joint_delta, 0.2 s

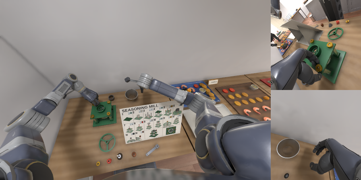R joints 35 57 -83 100 22 -93 76, 525 -139 222, 0 0 -100, 93 -36 0, 32, tips 15 23 124, 24 70 125, 6 70 126, -10 40 66, -21 39 59. L joints 35 65 -78 41 97 -96 -120, 512 249 136, 0 0 -100, 56 83 0, 33, tips 13 -21 125, 24 -69 126, 6 -70 126, -10 -39 64, -21 -39 59. Torso joints 767. Base. Camera 111 -13 761, 61 -10 -79, -17 -99 0

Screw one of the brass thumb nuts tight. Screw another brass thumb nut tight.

R500499499501499500501499t500500500i500500500m500500500r500500500l500500500 L548482502553506547595498t501498500i500500500m500500500r500500500l500500500 B500500500
